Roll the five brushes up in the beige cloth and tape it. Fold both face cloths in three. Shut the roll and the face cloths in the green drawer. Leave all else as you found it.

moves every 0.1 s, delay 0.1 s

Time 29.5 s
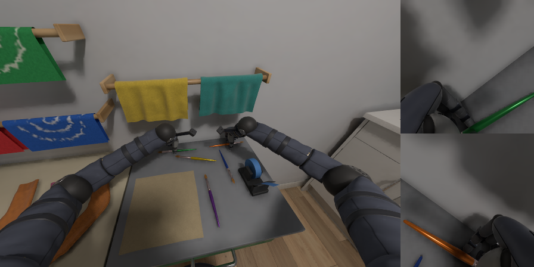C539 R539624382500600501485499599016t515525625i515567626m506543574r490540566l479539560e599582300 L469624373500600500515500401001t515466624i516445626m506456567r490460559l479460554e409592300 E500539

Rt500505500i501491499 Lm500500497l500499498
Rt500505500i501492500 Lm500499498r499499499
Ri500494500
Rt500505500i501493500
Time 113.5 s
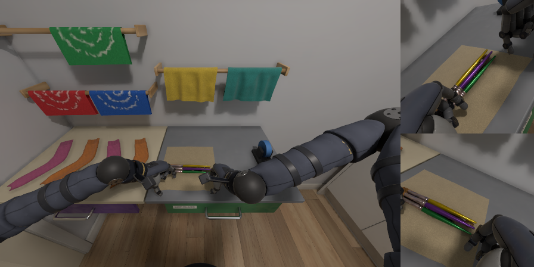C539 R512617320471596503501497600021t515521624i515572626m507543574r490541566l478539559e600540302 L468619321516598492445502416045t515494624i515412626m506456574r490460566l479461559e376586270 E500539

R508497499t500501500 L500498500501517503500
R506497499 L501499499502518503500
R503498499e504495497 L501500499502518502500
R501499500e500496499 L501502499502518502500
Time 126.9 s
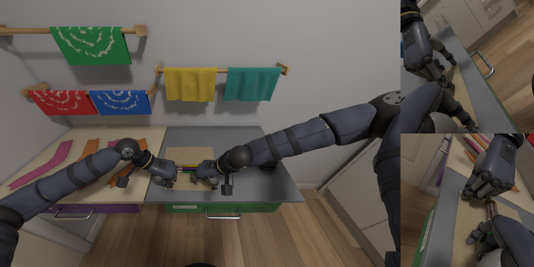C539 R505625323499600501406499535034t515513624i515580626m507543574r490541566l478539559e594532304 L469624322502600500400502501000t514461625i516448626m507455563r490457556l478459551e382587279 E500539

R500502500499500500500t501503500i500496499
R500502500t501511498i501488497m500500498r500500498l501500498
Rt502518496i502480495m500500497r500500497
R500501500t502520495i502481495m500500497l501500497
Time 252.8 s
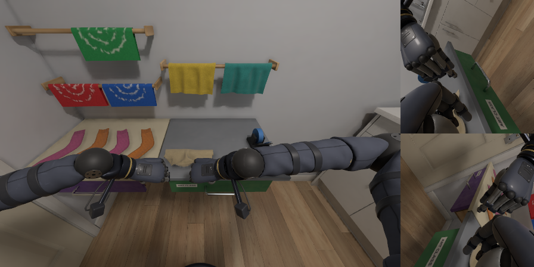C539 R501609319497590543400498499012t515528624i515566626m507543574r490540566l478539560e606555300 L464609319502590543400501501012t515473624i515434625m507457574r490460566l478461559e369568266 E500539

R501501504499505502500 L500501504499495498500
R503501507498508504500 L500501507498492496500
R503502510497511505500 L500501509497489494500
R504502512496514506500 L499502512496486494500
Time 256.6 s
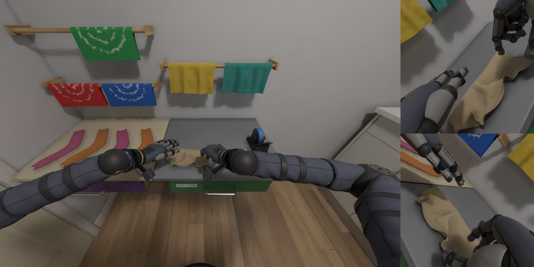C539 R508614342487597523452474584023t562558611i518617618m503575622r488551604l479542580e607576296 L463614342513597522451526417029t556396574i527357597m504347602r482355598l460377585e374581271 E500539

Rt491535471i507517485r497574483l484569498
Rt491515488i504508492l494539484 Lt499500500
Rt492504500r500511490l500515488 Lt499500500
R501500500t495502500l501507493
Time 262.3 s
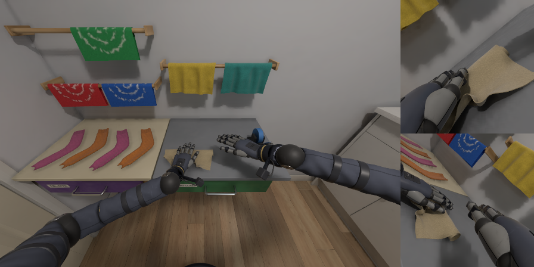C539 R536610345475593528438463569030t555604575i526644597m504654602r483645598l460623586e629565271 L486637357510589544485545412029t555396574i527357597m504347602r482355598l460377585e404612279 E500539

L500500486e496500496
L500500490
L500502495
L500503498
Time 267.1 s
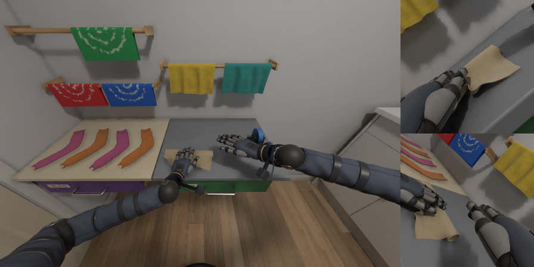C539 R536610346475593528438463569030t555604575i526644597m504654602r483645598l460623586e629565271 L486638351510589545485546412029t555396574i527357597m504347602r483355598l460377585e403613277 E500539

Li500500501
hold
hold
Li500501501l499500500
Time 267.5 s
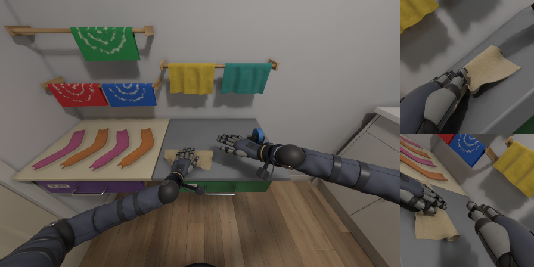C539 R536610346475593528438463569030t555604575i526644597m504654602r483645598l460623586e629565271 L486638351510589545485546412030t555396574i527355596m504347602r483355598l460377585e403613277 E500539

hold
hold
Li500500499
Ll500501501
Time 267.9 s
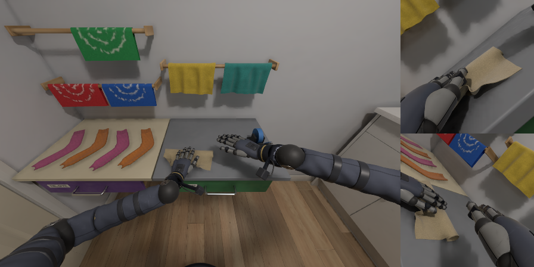C539 R536610346475593528438463569030t555604575i526644597m504654602r483645598l460623586e629565272 L486638351510589545485546413030t555396574i527356597m504347602r483355598l460377585e402613277 E500539

hold
L499502501i501499498
L499502504
L499502507i500499497
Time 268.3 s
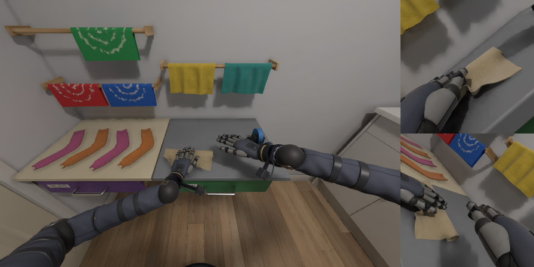C539 R536610346475593528438463569030t555604575i526644597m504654602r483645598l460623586e629565272 L486638351510589545485546413030t555396574i527356597m504347602r483355598l460377585e403613277 E500539

L500502510i500499497l501500501
L500501513i500498496
L500501513i500497494
L500501513i500497493
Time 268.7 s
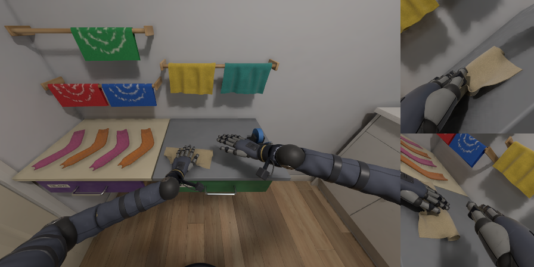C539 R536610346475593528438463569030t555604575i526644597m504654602r483645598l460623586e629565271 L486638356510589545485546412030t555396574i527356596m504347602r483355598l460377585e404612279 E500539

L500501513i500497493
L500500513i500500498l500500499
L500499510i500502503
L500499507i499505508l499500499
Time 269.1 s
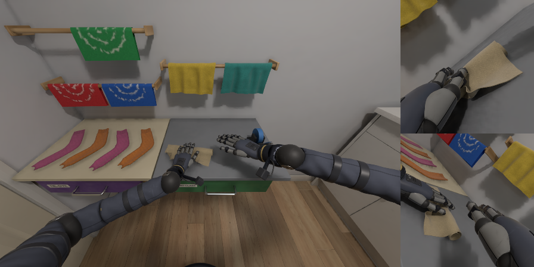C539 R536610345475593528438463569030t555604575i526644597m504654602r483645598l460623586e629565271 L486638361510589544485545412031t555396574i527353590m504347602r483355598l461378586e405611281 E500539

L500500504l499501500
Li500501503l499501499
Ll500500499
Ll499496493
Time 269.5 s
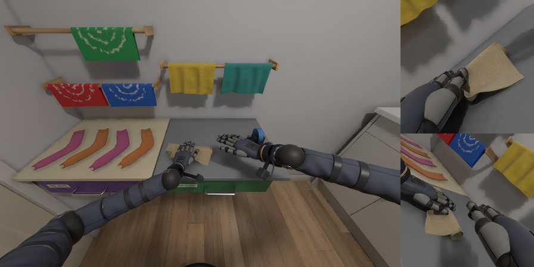C539 R536610346475593528438463569030t555604575i526644597m504654602r483645598l460623586e629565271 L486638362510589545485546412030t555396574i527356596m504347602r483355598l460380589e406611282 E500539

Li500500499l499496492
Ll499495491
Ll500499497
Li500499498l500500501
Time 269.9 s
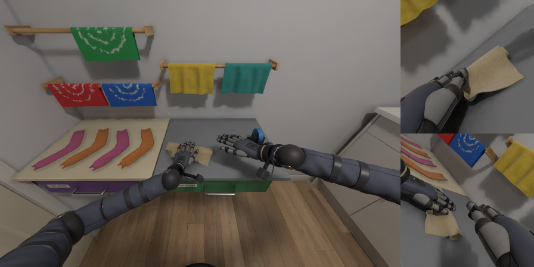C539 R536610345475593528438463569030t555604575i526644597m504654602r483645598l460623586e629565271 L486638362510589545485546412030t555396574i527356597m504347602r483355598l460376581e406611282 E500539

Ll500502504
Li500499497l500501503
Li500499497l500501502
Li500499496
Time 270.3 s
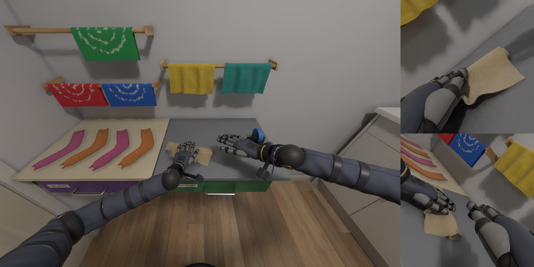C539 R536610346475593528438463569030t555604575i526644597m504654602r483645598l460623586e629565271 L486638362510589545485546412030t555396574i527356597m504347602r483355598l460376584e406611282 E500539

Li500498495
Li500498496
Li500501502
hold
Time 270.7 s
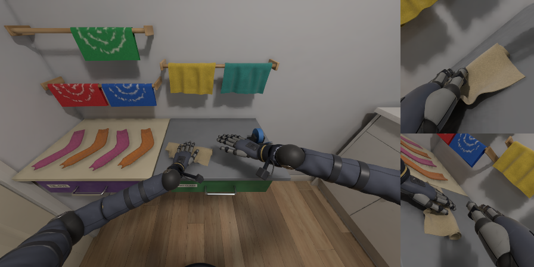C539 R536610345475593528438463569030t555604575i526644597m504654602r483645598l460623586e629565271 L486638362510589544485545412031t555396574i527354593m504347602r483355598l460377585e406611281 E500539

hold
hold
L501500502500499500500
L501500505500498500500
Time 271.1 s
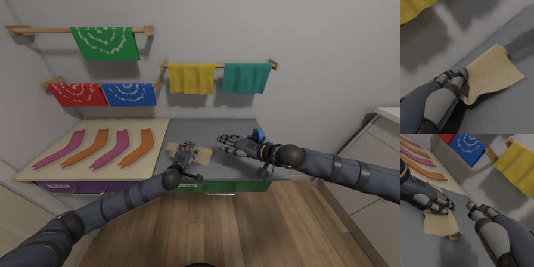C539 R536610345475593528438463569030t555604575i526644597m504654602r483645598l460623586e629565271 L486638362510589544485545412029t555396574i527357597m504347602r483355598l460377585e406611282 E500539

L501500508500497500500e506499506
L502500510500496500500e508499507
L502500510500496500500
L502499510500496500500
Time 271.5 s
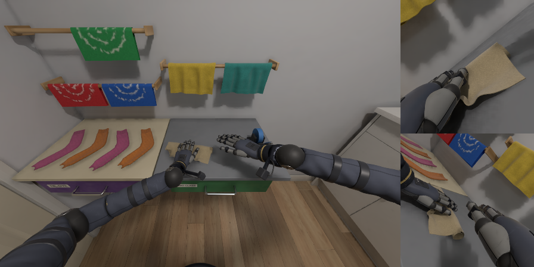C539 R536610345475593528438463569030t555604575i526644597m504654602r483645598l460623586e629565271 L487639366508589545489545412030t555396574i527357597m504347602r483355598l460377585e410611284 E500539

L501500510500496500500
L502500510500496500500
L502500510500496500500
L502500510500496500500
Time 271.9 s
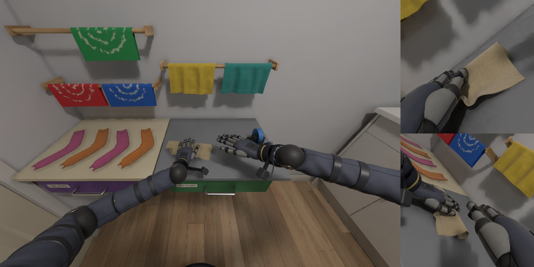C539 R536610345475593528438463569030t555604575i526644597m504654602r483645598l460623586e629565271 L488638370505589545494545411029t555396574i527357597m504347602r483355598l460377585e414612286 E500539

L502500509500496500500
L501500507
L500500504500499500500l501500500
hold
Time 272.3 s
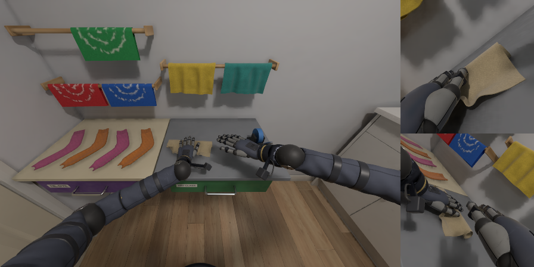C539 R536610345475593528438463569030t555604575i526644597m504654602r483645598l460623586e629565271 L488638374503589545498545411030t555396574i527357597m504347602r483355598l460377585e417612288 E500539

hold
hold
hold
hold
hold
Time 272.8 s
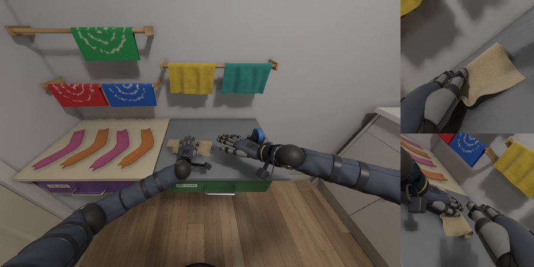C539 R536610345475593528438463569030t555604575i526644597m504654602r483645598l460623586e629565271 L488638374503589545499545411030t555396574i527357597m504347602r483355598l461377585e417612288 E500539

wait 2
L498498497498500500500
L496495494495501501500
L495493493493501502500l499500500
L495493492492501502500
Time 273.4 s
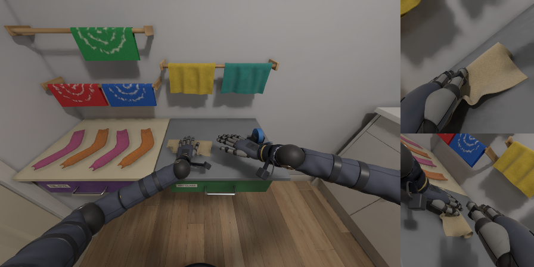C539 R536610345475593528438463569030t555604575i526644597m504654602r483645598l460623586e629565271 L487637372502591541497541409029t555396574i527357597m504347602r483355598l461377585e415611289 E500539

L497495492492501501500
L500496494493501500500
L500498495494500500500e499494506
L501499496495500500500
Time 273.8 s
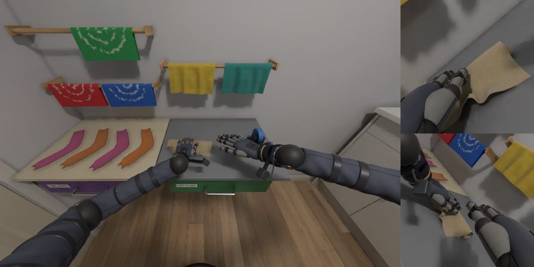C539 R536610345475593528438463569030t555604575i526644597m504654602r483645598l460623586e629565271 L486635369502595531496531405030t555396574i527357597m504347602r483355598l460377585e414608290 E500539

L500500498
L500501499
hold
L500502500
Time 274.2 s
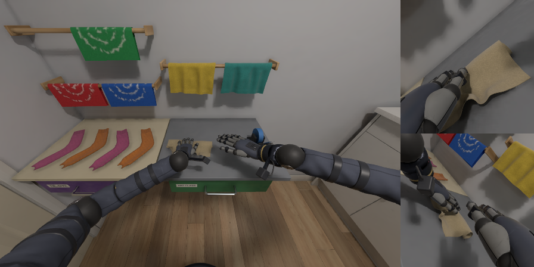C539 R536610345475593528438463569030t555604575i526644597m504654602r483645598l460623586e629565271 L486635368501596528496528404030t555396574i527356596m504347602r482355597l460377585e414608291 E500539

hold
L500501500i499501502
hold
L500501502
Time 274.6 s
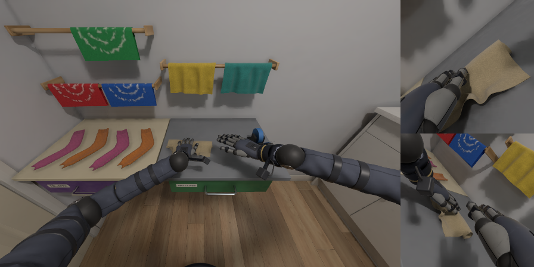C539 R536610346475593528438463569030t555604575i526644597m504654602r483645598l460623586e629565271 L486635368501596528496528404030t555396574i527355595m504347602r482355597l460377585e414608291 E500539

L500501504
L500502507i500503503r500501501
L499502510
L499501511i500502502
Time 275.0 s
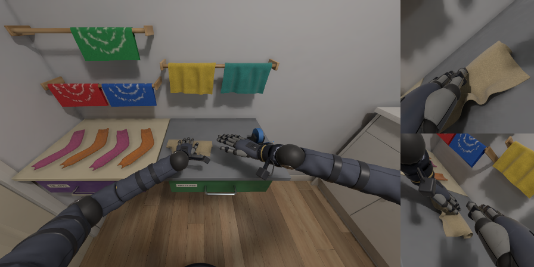C539 R536610346475593528438463569030t555604575i526644597m504654602r483645598l460623586e629565271 L486636370501596528496528404029t555396574i527357597m504347602r482355598l460377585e415607292 E500539

L500500511
L501500511i500499499
L500501511
L500501510
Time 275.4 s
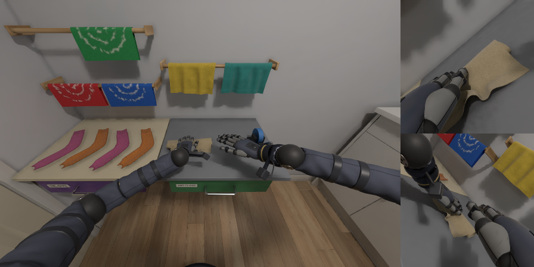C539 R536610345475593528438463569030t555604575i526644597m504654602r483645598l460623586e629565271 L486636375501596528496528404029t555396574i527358598m504347602r482356598l460377585e417607294 E500539

L500501510i500499499
L500501509
L500501507
L500500504
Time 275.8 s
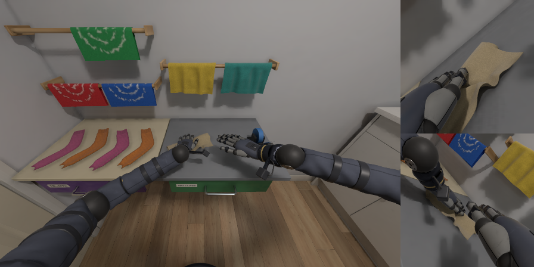C539 R536610345475593528438463569030t555604575i526644597m504654602r483645598l460623586e629565271 L486637379501596528496528404030t555396574i527356597m504347602r482356598l460377585e419606295 E500539

hold
hold
hold
hold
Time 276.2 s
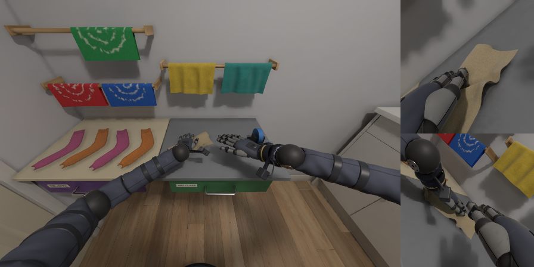C539 R536610345475593528438463569030t555604575i526644597m504654602r483645598l460623586e629565271 L486637380501596528496528404030t555396574i527356597m504347602r482356598l460377585e419606295 E500539

hold
L499500500
hold
hold
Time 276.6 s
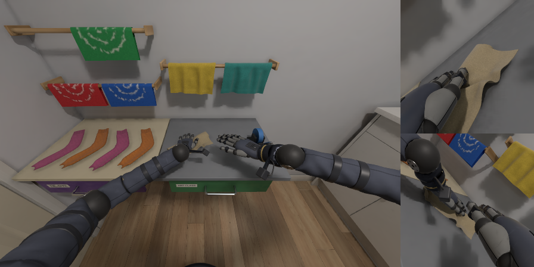C539 R536610345475593528438463569030t555604575i526644597m504654602r483645598l460623586e629565271 L486637380501596528496528404030t555396574i527356597m504347602r482356598l460377585e419606295 E500539

hold
L500499500
L500496500
L500492500
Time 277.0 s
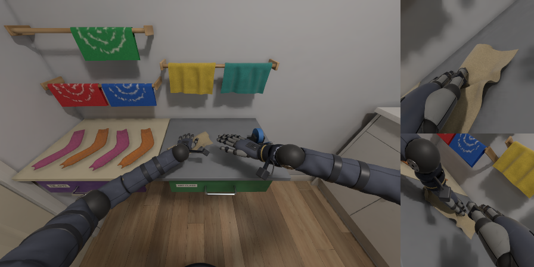C539 R536610345475593528438463569030t555604575i526644597m504654602r483645598l460623586e629565271 L486636380501596528496528404030t555396574i527356597m504347602r482356598l460377585e419606295 E500539

L499489500
R502500499 L499486501499499500500
R505499499 L499483502498497500500
R509498498 L500479503496493500500e508488511
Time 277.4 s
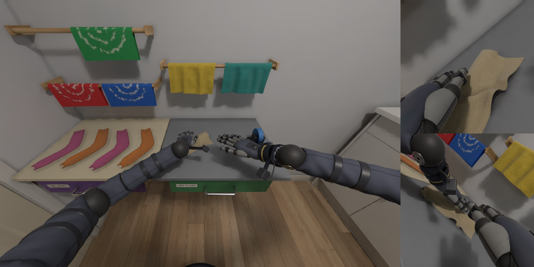C539 R537610345475593528438463569030t555604575i526644597m504654602r483645598l460623586e630565270 L486630380501596527498527404030t555396574i527356597m504347602r482356598l460377585e419604297 E500539

R513497497 L499476504495491500500e512486514
R516497497 L498475506494489500500e515485516
R516497497 L498475507492487499500
R513497498 L499476507492487499500
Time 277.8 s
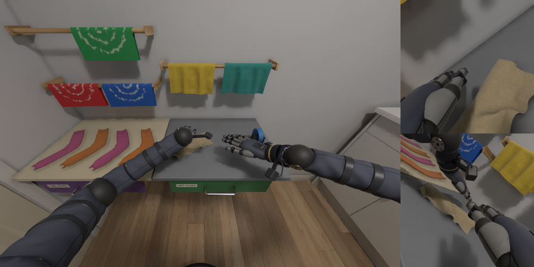C539 R543609344475593528438463569030t555604575i526644597m504654602r483645598l460623586e633562265 L485620382498599517514517403030t555396574i527356597m504347602r482356598l460377585e426597303 E500539

R510498498 L500479506493487499500
L500483507494487498500
R502500500 L501485507494487498500
L502488507494487498500
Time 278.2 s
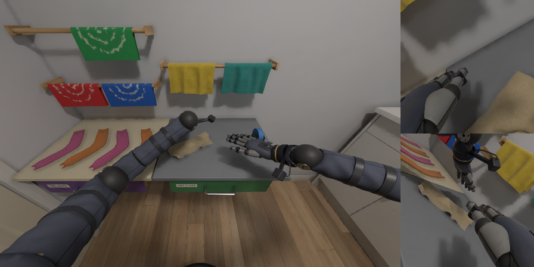C539 R546608344475593528438463569030t555604575i526644597m504654602r483645598l460623586e634561263 L485612385499600507534507406030t555396574i527356597m504347602r482356598l460377585e435591309 E500539

L502489506495489499500
L501492504496492499500
L500495502498495499500
L500497501499497500500
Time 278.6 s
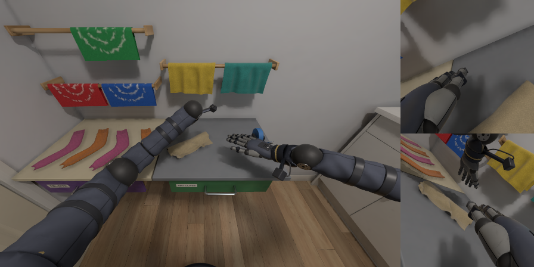C539 R546608344475593528438463569030t555604575i526644597m504654602r483645598l460623586e633561263 L486609386500600500546500411030t555396574i527356597m504347602r482356598l460377585e441586311 E500539

hold
hold
hold
Lt503501501i500502502
Lt519518511i498510510m500506506r500502502
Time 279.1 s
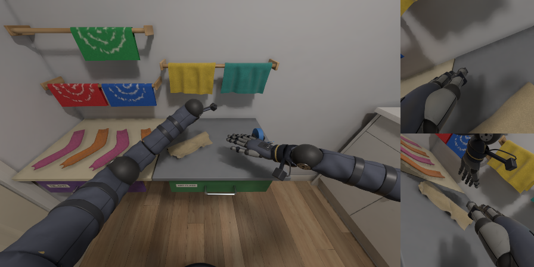C539 R546608344475593528438463569030t555604575i526644597m504654602r483645598l460623586e633561263 L486608386500600500547500411030t555396574i527356597m504347602r482356598l460377585e442586311 E500539

Lt521547530i496521519m500517515r502511510l502503504
Lt499575544i495529522m500533520r503517514l505506507
L500500500t457589539i496527516m500534514r504531519l509512512
Lt446570521i498518509m500528508r503525513l509513511
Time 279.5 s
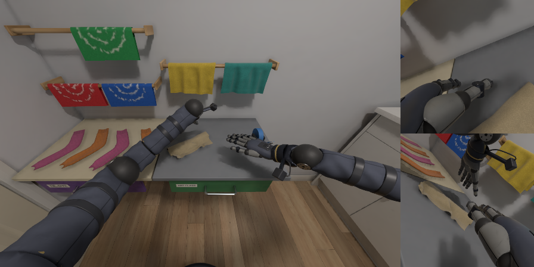C539 R546608344475593528438463569030t555604575i526644597m504654602r483645598l460623586e633561263 L486608386500600500546500411062t571455612i522382619m504373621r485370610l463381590e442586311 E500539

Lt456541503r502518508
Lt479518497
Lt490507498l502503502
L500500500t496491500i500508501m500509500r500509500l502509506
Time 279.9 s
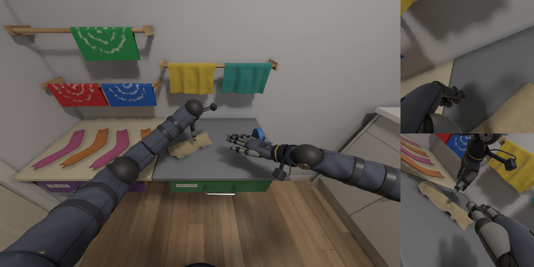C539 R546608344475593528438463569030t555604575i526644597m504654602r483645598l460623586e633561263 L486608386500600500546500411096t518511624i521394624m504393625r487393621l471393600e442586311 E500539

L500502500t498487501i500511501m500513500r500512500l501511507
L500504501500499500500t499487501i500514500m500512500r500512500
L500505501500498500500i500512500m500512500r500512500l501508503
L500506500500497500500i500505500m500505500r500505500l501509503
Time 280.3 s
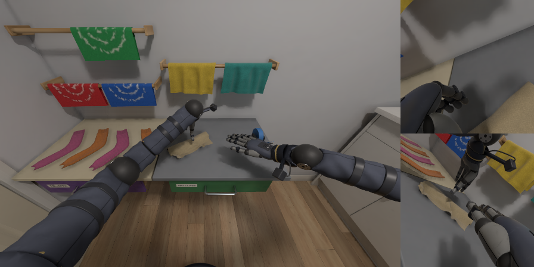C539 R546608344475593528438463569030t555604575i526644597m504654602r483645598l460623586e634561263 L486609387500600500547500412075t515497627i521409625m504406625r487406622l472404607e442586311 E500539

L500508500500497500500t500497498i500504500m500505500r500505500
L500508501500497500500t500502500i500503500m500502500r500503500
L500508501500497500500t500495500i500506500m500504500
L500508501500497500500t500499500i500501500m499500500
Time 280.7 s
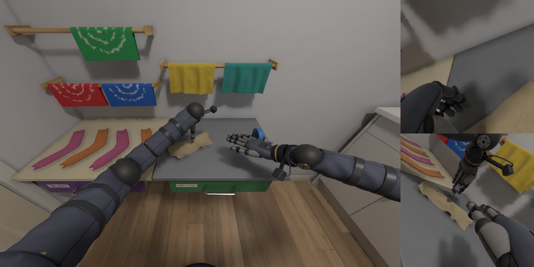C539 R546608344475593528438463569030t555604575i526644597m504654602r483645598l460623586e634561263 L486613387500600500551500414067t515496625i521415625m504413625r488413622l473412609e444587311 E500539

L499508501500497500500t500492500i500502500m500501500
L499508500500498500500t500499500i500498500
L500509500t500497500i500501500m500502500
L500509500500499500500t500501499i500498500m500501500
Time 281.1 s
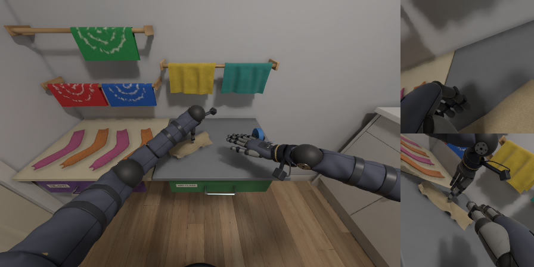C539 R546608344475593528438463569030t555604575i526644597m504654602r483645598l460623586e633561263 L486616387500600500554500416061t515491625i521416625m504414625r488414622l473412609e444589310 E500539

L500508500
L500506500
L500505500t500501500
hold
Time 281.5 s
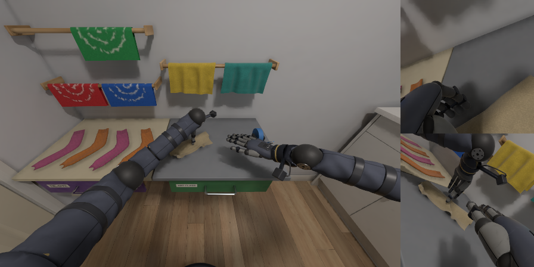C539 R546608344475593528438463569030t555604575i526644597m504654602r483645598l460623586e633561263 L486619387500600499555500417062t515492624i521415625m504415625r488414622l473412609e445590310 E500539

hold
hold
hold
L500502500
L500503500
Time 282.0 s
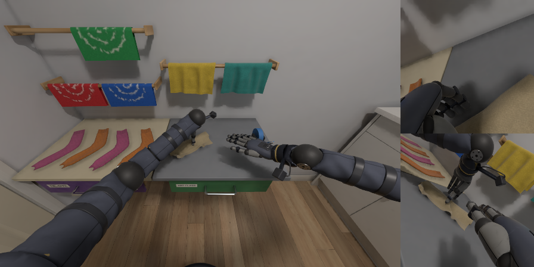C539 R546608344475593528438463569030t555604575i526644597m504654602r483645598l460623586e633561263 L486620387500600500555500417062t515492624i521415625m504415625r488414622l473412609e445590309 E500539

L500505499
L500506499
L500507500
L500506500
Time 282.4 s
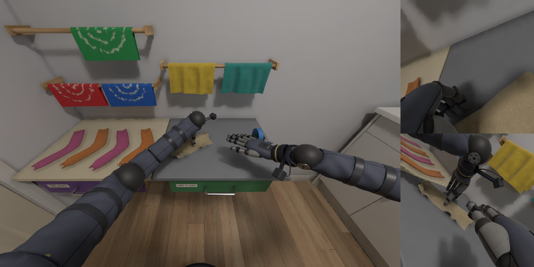C539 R546608344475593528438463569030t555604575i526644597m504654602r483645598l460623586e633561263 L486623387500600500555500417062t515492624i521415625m504415625r488414622l473412609e445591309 E500539

L500505499
L500504499
L500503500
hold
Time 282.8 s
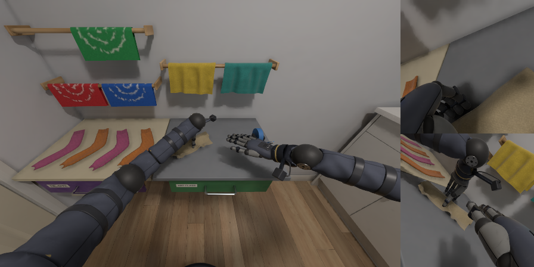C539 R546608344475593528438463569030t555604575i526644597m504654602r483645598l460623586e633561263 L486625387500600499555500417062t515492624i521415625m504415625r488414622l473412609e445592308 E500539

hold
hold
L500499499t500494500i500505500m500505500r500505500l500505500
hold
L500500499i500505500m500505500r500505500l500504500
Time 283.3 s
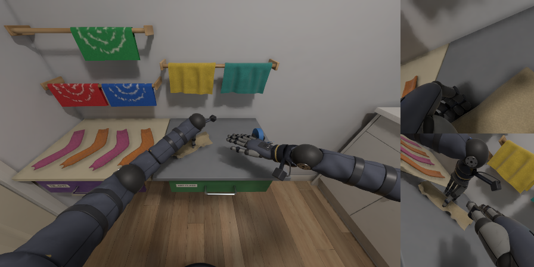C539 R546608344475593528438463569030t555604575i526644597m504654602r483645598l460623586e633561263 L486625387500600500555500416054t515488624i521418625m504418625r488417622l473417609e445592308 E500539

L501500498t500496500i500505500m500505500r500505500l500504500
L501500498t500496500i500505500m500505500r500505500l500504500
L501500498t500496500i500505500m500505500r500505500l500504500
L501500498t500496500i500505500m500505500r500505500l500504500
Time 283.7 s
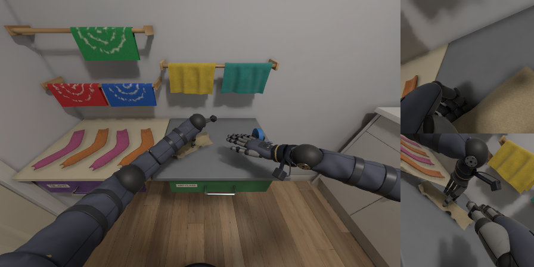C539 R546608344475593528438463569030t555604575i526644597m504654602r483645598l460623586e633561263 L486625386500600500555500416044t515484624i521424625m504424625r488423622l473421609e445592308 E500539

L501500498t500496500i500505500m500505500r500505500l500504500
L502500498t500496500i500505500m500505500r500505500l500504500
L502499498t500496500i500505500m500505500r500505500l500504500
L501499498t500496500i500505500m500505500r500505500l500504500
